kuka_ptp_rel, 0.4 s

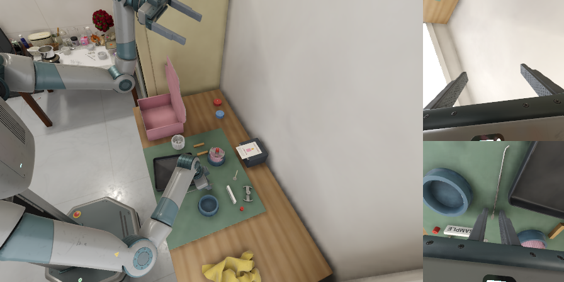R joints 43 22 -55 86 -150 83 -131, 701 -141 26, 36 0 -93, 1 100 0, 26. L joints 59 11 6 110 52 -99 162, 732 184 609, 73 -63 -26, 68 72 15, 128. Torso joints 824. Base. Camera 488 -554 989, 27 54 -80, 92 -38 6

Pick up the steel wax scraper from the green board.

R: PTP_REL {A1 0.03, A2 -0.14, A3 -0.11, A4 -0.43, A5 -0.02, A6 -0.28, A7 -0.07}
L: PTP_REL {A1 0.00, A2 -0.01, A3 -0.02, A4 -0.14, A5 -0.03, A6 0.08, A7 -0.08}
